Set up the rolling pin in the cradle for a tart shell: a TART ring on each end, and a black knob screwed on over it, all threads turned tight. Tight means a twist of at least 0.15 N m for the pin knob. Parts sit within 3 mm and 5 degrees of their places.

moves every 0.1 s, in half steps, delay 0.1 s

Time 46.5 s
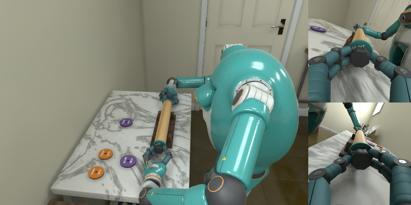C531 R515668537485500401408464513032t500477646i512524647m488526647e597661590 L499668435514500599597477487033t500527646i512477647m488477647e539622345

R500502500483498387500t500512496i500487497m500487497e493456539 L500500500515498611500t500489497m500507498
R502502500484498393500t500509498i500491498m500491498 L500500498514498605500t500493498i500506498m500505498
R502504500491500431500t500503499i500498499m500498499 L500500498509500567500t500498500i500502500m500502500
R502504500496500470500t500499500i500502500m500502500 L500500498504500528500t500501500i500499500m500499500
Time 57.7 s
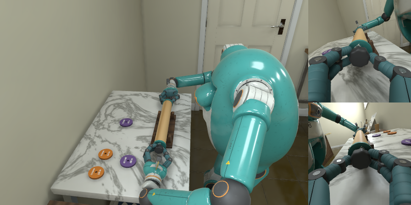C531 R515668536485500401404525514030t500477645i512524646m488523646e596655595 L499668436514500599591539487029t500525646i512478647m488478647e542626345

R500502500496500472500t500499500i500501500m500501500 L500500498503500526500t500501500i500499500m500499500
R502502500499500492500t500498500i500503500m500503500 L500500498501500508500t500503500i500498500m500497500
R502500500501500504500t500497500i500504500m500504500 L500500500501500496500t500503500i500496500m500496500
R500500500506500544500 L500500500494500456500t500504500i500495500m500495500
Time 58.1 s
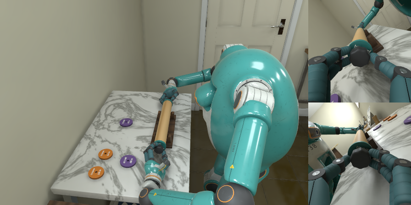C531 R515668536486500401417555512033t500474645i512525647m488525646e595652598 L499668435514500599575566489033t500527646i512476647m488477647e545628345

R500500500514500587500t500497500i500502500 L500500502488502415500i500495500m500495500
R500500500516502607500e508534469 L500500500484502393500t500501500m500497500
R500500500515502611500t500501500i500499500m500499500 L500500500483502387500t500498500i500501500m500501500
R500500500515500611500t500501500 L500500500483502389500
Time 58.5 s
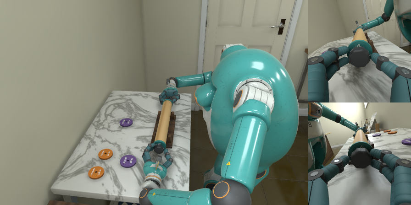C531 R515668536485500401401505515039t500471645i512528647m488528646e597657593 L499668435514500599597518486042t500530646i512471647m488471647e542625345

R500500500516500605500t500504500i500496500m500497500 L500502500486502397500t500495500i500506500m500504500
R500500500511500569500t500505500i500495500m500496500 L500500500491502431500t500494500i500506500m500505500
R500500500503500522500i500495500m500501500 L500500500497500476500t500494500i500507500m500505500
R500500500495500462500t500505500i500495500 L500500500505498538500t500499500i500506500m500505500
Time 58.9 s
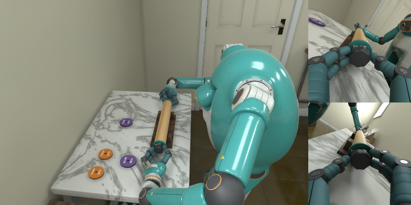C531 R515668537486500401422439511033t500475645i512525647m488526646e597664586 L499668435514500599586450488034t500526646i512476647m488475647e538620346

R500500500487500415500t500502500i500499500m500498500e501470534 L500500500512498587500t500496498i500503498m500503499
R500500500484500393500t500506498i500496499m500494499 L500500500514498607500t500490497i500506498m500505498
R500500500485500387500t500509496i500492497m500491498 L500500500517498611500t500485495i500509496m500509497
R500502500485498387500t500512496i500490497m500490498 L500500498517498611500t500485495i500510497
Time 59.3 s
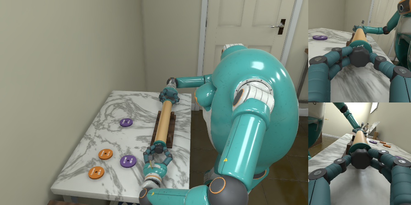C531 R515668537485500401402484515031t500477646i512524647m488526646e597659591 L499668435514500599599498486030t500525646i512478647m488477647e540623345

R500502500484498397500i500490497 L498500498514498603500m500510497
R500504502491500435500t500511496 L498500498509500565500
R502504502497500476500 L498500498503500524500
R502504500499500496500
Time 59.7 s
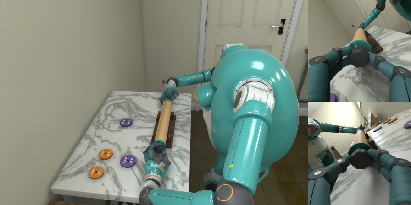C531 R515668536486500401415551512029t500478645i512522646m488525646e596653597 L499668436514500599577562489029t500524645i512479647m488477647e544628345

hold
hold
hold
hold
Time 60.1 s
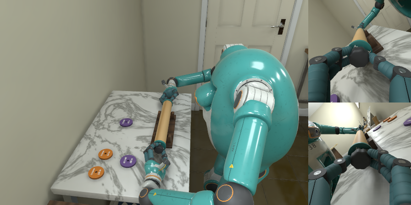C531 R515668536485500401416553512029t500477645i512522646m488525646e596652597 L499668436514500599576564489029t500524645i512479647m488477647e544628345

R502504502500500498500t500510497i500492498m500493498 L500500498500500502500t500488497i500508498m500509498
Rt500504499i500497499m500497499 L500500498501500504500t500495499i500503499m500504499
R502504500501498496500t500499500i500501500m500501500 L498500498501500504500t500501500i500499500m500499500
R502504500503498504500t500498500i500502500m500502500 L498500498499500496500t500502500i500498500m500498500
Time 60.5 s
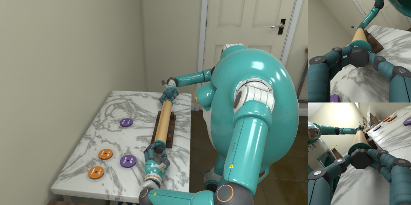C531 R515668536485499401417554512030t500477645i512523646m488525646e596652597 L499668435514500599575565489029t500524646i512478647m488477647e544628345

R502502500506500544500t500497500i500503500m500503500e503512492 L500500500494500456500t500503500i500497500m500497500
R502500500512500587500t500497500i500504500m500504500 L500500500488500413500t500503500i500496500m500496500
R500500500517500609500t500497500m500502500 L500500500484502393500t500504500i500494500
R500498500517500613500t500499500i500501500m500499500 L500498500483502389500t500501500i500498500m500499500
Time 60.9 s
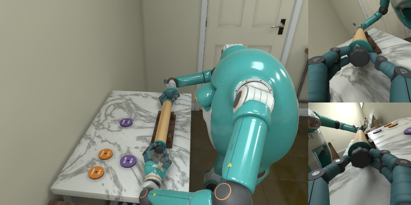C531 R515668536486500401404526514037t500474645i512526647m488528647e596655595 L499668435514500599591539487036t500527646i512475647m488473647e543626345

R500500500515500611500e503534463 L500500502483502387500m500501500
R500500500514500605500t500504500i500496500m500496500 L500500502486502395500t500495500i500505500m500505500
R500502500509500569500t500505500i500495500m500490500 L500500500491502431500t500494500i500506500m500506500
R500502500503500522500t500505500i500495500m500495500 L500502498497500476500t500494500i500506500m500506500
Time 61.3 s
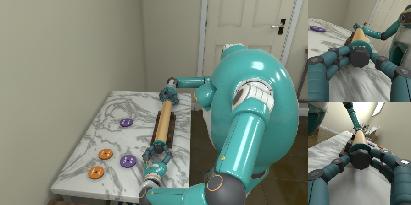C531 R515668537486500401416447512037t500473645i512527647m488527647e597663587 L499668436514500599590459487037t500528646i512473647m488474647e538621346

R500500500495500462500t500501500i500499500m500499500 L500500498505498538500t500499500i500506500m500506500
R500500500489500415500t500505499i500496499m500497499 L500500500511498585500t500496498i500503499m500502499
R500500500486500393500t500510497i500493498m500492498 L500500500514498607500t500490497i500506498m500505498
R500500500483500389500e497460541 L500500500517498611500t500485495i500509497m500509497
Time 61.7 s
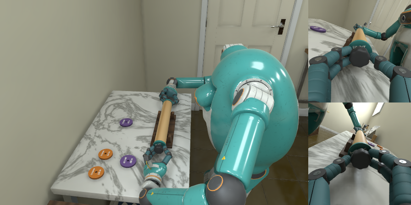C531 R515668537486500401408464513032t500475646i512524647m488525647e597661589 L499668435514500599597477487032t500526646i512477648m488478647e539622345

R500500500483500389500t500510497i500491498m500492498 L500500498517498613500t500484495i500510496m500510497
R500502500486500395500t500507498i500494498m500494498 L500500498514498605500t500489497i500508498m500507498
R500502500491500433500t500502500i500498500m500498500 L500500498509500567500t500497499i500503499m500502499
R500502500496500472500t500499500i500501500m500501500 L500500498504500528500t500502500i500499500m500499500
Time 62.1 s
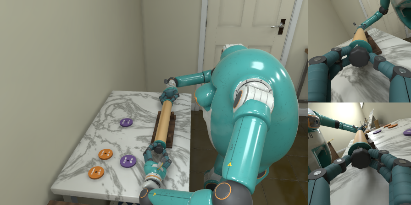C531 R515668536485500401411543513030t500476645i512524647m488524647e596653597 L499668436514500599582555489030t500524646i512477647m488478647e544627345

R502502500499500492500t500498500i500503500m500503500 L498500498501500508500t500503500i500498500m500498500
R500500500501500504500t500497500i500504500m500504500 L500498498499500496500t500503500i500497500m500496500
R500500500506500544500t500496500i500505500m500505500 L500500500494500456500t500504500i500496500m500495500
R500500500512500587500t500496500i500503500 L500500502488502413500t500504500i500495500m500495500
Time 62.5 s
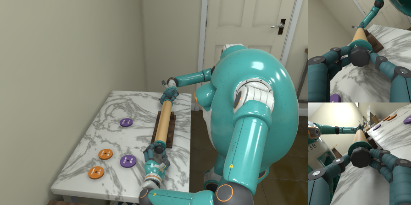C531 R515668536485500401416554512035t500474646i512527647m488526647e596652598 L499668435514500599575565489035t500528646i512475647m488476647e544628345

R500500500516500607500i500501500m500502500e506536467 L500500502486502393500t500502500
R500500500517500611500t500501500i500498500m500498500 L500500500483502389500t500498500i500500499m500501500
R500500500517500611500m500498500 L500500500483502389500
R500500500514500605500t500505500i500495500m500495500e499530466 L500500500486502395500t500496500i500505500m500505500
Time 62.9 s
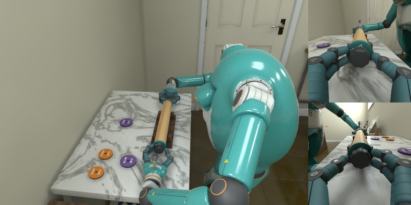C531 R515668537486500401402484514041t500470646i512529647m488529647e597659591 L499668435514500599599498486042t500531646i512471647m488471647e540623345

R500500500509500569500t500506500i500494500m500494500 L500500500491500431500t500494500i500505500m500506500
R500500500503500522500t500506500i500494500m500494500 L500500500497500476500t500494500i500505500m500506500
R502500500495500462500t500506500i500494500m500499500 L500502500505500536500t500494500i500505500m500506500
R502500500488500415500t500503499i500498499m500497499 L500502500512500585500t500500499i500505500m500501499
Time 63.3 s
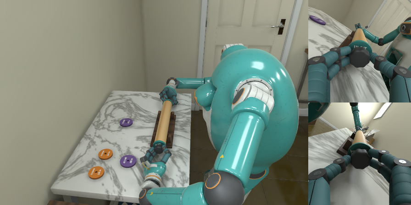C531 R515668537486500401422438511031t500476646i512523647m488525647e597664586 L499668435514500599585449488032t500525646i512477647m488476647e538620346

R500500500486498393500t500508497i500495498m500492498 L500500500515498609500t500496499i500501500m500503499
R500502500483498389500t500510496i500492497m500489497 L500500500517498613500t500490497i500504499m500507498
R500502500483500387500t500511496i500491497m500488496e497460539 L500500500517498611500t500485495i500507497m500510497
R500502500486500393500t500508497i500493498m500491497 L500500498514498605500t500488497i500507498m500508498
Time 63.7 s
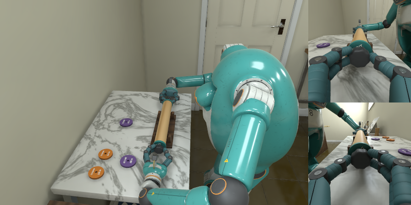C531 R515668536486500401401504514029t500478646i512523647m488525647e596658593 L499668435514500599597518486030t500525646i512478647m488477647e541624345

R500504500491500433500t500503500i500498500m500497500 L498500498509498567500t500497499i500502499m500503499
R502504502496500472500t500499500i500501500m500501500 L498500498504498528500t500502500i500499500m500499500
R502504502499500492500t500498500i500503500m500503500 L498500498501500510500t500503500i500497500m500497500
R502502500501500504500t500497500i500504500m500504500 L500500500500500498500t500504500i500496500m500496500
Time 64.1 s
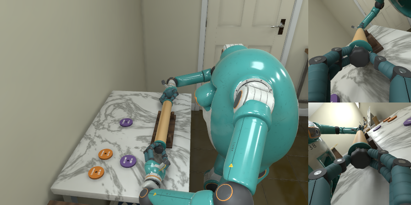C531 R515668537485500401417554512031t500476646i512523647m488525647e596652598 L499668435514500599575565489031t500526646i512478647m488476647e544628345

R502500500508500543500t500496500i500504500m500505500 L500500500494500456500t500505500i500495500m500495500e496496501
R500500500514500587500t500495500i500505500m500503500 L500498500488502413500i500494500
R500500498514500607500i500502500m500501500 L500498500486502393500t500501500i500496500
R500500500515500611500t500500499i500499500m500497500e503536465 L500500502483502389500t500498500i500501500m500501500
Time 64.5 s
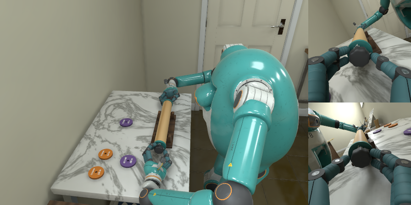C531 R515668537486500401404525514040t500472646i512528647m488530647e596656595 L499668435514500599591539487041t500531646i512473647m488472647e543626345

R500500500517500611500 L500502502483502389500i500502500
R500500500516500603500t500505500i500495500m500495500 L500500500486502397500t500495500i500504500m500505500
R500500500509500567500t500505500i500494500m500494500 L500500500491502431500t500494500i500505500m500506500
R500500500503500524500t500505500i500494500m500494500 L500500500497500476500t500494500i500505500m500506500
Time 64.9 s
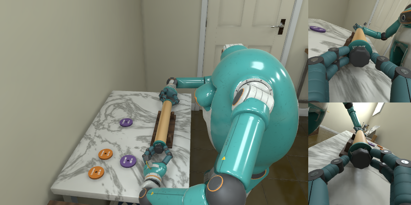C531 R515668537486500401416447512038t500472645i512527647m488527647e597663587 L499668435514500599591460487038t500528646i512473647m488473647e538621346

R500500500495500464500t500505500i500499500m500499500 L500500500505498538500t500499500i500505500m500506500
R502500498489500415500t500503499i500497499m500497499 L500500500511498585500t500498499i500501500m500502499
R502500500484500393500t500507498i500494498m500493498e501464540 L500500500514498607500t500492498i500504499m500504499
R500500500483500387500t500511496i500489497m500488497 L500500500517498611500t500487496i500507497m500507497
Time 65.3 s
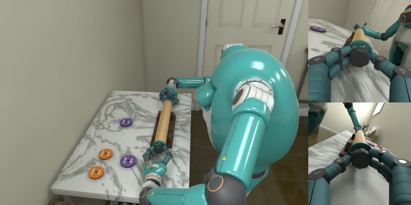C531 R515668537486500401408464513032t500476646i512525647m488525647e597662589 L499668435514500599596477487032t500526646i512477647m488478647e539622345

R500500500483500387500t500512496i500488496m500488496 L500500498517498611500t500484495i500510497m500510497
R500502500484500397500t500509497i500491497m500491497 L498500498514498603500t500489497i500508498m500508498
R500502500491498433500t500503499i500498499m500498499 L500500498509500567500t500497499i500502499m500502499
R500502500496498472500t500499500i500502500m500502500 L500500498504500528500t500502500i500499500m500499500
